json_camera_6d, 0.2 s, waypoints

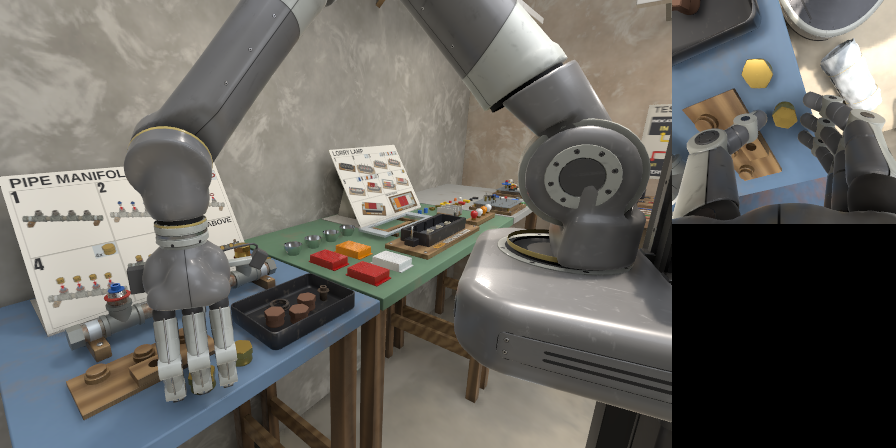R -186 191 476, 1 96 27, 40 24 -88, 45, tips 0 -36 175, 30 33 178, 0 33 178, -30 33 178. Base. Camera 1199, -1 -96 -27
{"arm": {"position": [-0.186, 0.191, 0.476], "rotation": [0.915, -0.122, 0.385, 0.403, 0.243, -0.882], "gripper": 0.045, "thumb": [0.000, -0.036, 0.175], "index": [0.030, 0.033, 0.178], "middle": [0.000, 0.033, 0.178], "ring": [-0.030, 0.033, 0.178]}, "base": [0.000, 0.000, 0.000]}

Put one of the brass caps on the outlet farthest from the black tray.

{"arm": {"position": [-0.186, 0.201, 0.478], "rotation": [0.915, -0.120, 0.386, 0.404, 0.244, -0.882], "gripper": 0.046, "thumb": [0.000, -0.036, 0.176], "index": [0.030, 0.034, 0.178], "middle": [0.000, 0.034, 0.178], "ring": [-0.030, 0.033, 0.178]}, "base": [0.000, 0.000, 0.000]}
